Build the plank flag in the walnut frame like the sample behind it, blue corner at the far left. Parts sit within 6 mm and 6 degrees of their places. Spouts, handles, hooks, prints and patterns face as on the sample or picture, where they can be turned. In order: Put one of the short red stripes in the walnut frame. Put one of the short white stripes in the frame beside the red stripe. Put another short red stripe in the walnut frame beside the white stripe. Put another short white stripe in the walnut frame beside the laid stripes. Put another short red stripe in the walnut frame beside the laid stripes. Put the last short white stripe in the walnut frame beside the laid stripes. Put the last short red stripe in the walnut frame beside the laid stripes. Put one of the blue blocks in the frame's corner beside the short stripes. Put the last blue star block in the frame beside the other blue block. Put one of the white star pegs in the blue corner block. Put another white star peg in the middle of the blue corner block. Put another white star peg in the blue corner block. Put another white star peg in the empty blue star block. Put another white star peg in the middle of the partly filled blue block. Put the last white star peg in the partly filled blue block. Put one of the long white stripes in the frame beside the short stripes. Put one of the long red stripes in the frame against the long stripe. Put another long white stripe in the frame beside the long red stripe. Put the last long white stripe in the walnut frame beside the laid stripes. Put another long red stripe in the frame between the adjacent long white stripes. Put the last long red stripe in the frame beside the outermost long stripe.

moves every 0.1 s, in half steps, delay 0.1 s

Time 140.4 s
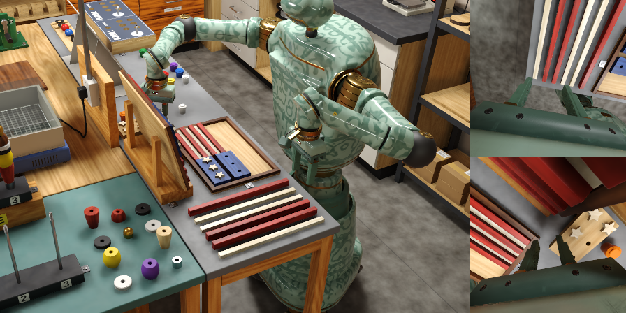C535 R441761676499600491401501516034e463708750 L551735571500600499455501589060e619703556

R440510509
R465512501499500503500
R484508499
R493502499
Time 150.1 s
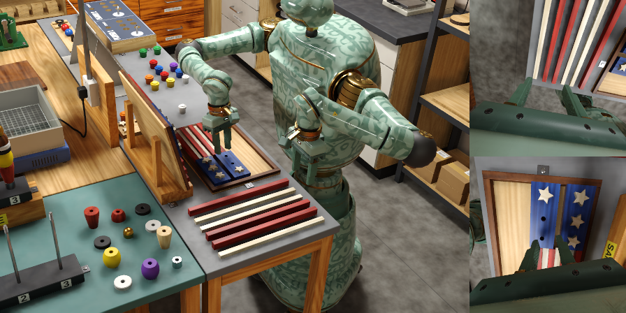C535 R496761636509599488427499432034e467713710 L551736570500600499455501589060e619703556

R441500571498536496500
R439500567498536496500
R435500562497536499500
R430500558497536499500
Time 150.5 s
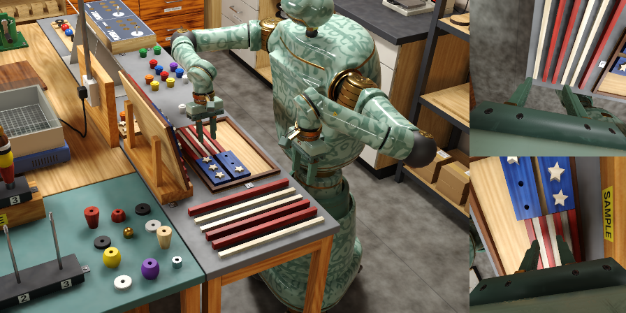C535 R483761651507598483411499454034e462713731 L551736570500600499455501589060e619703556

R427500555496536497500
R420500552495536498500
R416500547496538500500
R413500542496538502500
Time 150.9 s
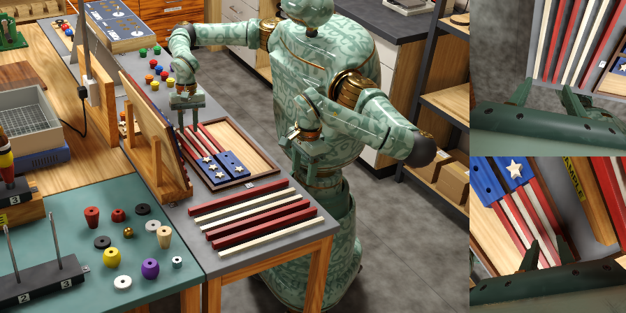C535 R467761663504597478402499480034e463713747 L551736570500600499455501589060e619703556

R409500537496536502500
R406500534496536500500
R403498533496536500500
R402498532496536502500
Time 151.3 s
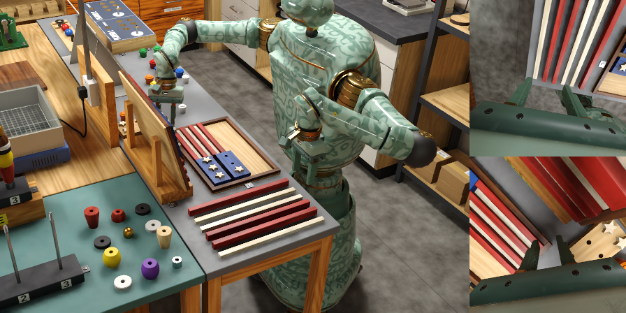C535 R447761671497597475400499508034e464713755 L551736570500600499455501589060e619703556

R401498530496536502500
R401500530495536503500
R399500531495538503500
R415504527496532502500
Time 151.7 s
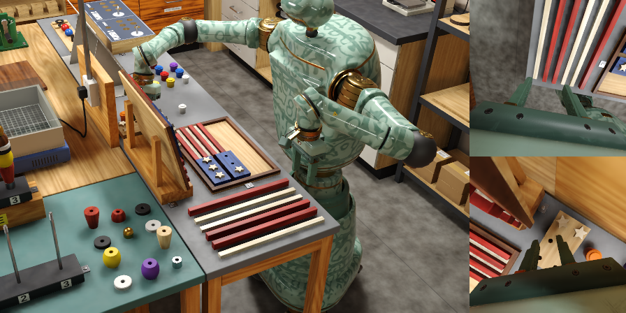C535 R426761678490596473406500534034e464713756 L551736570500600499455501589060e619703556

R442510517497522504500
R469512508499512503500
R485508505
R494502501498502501500
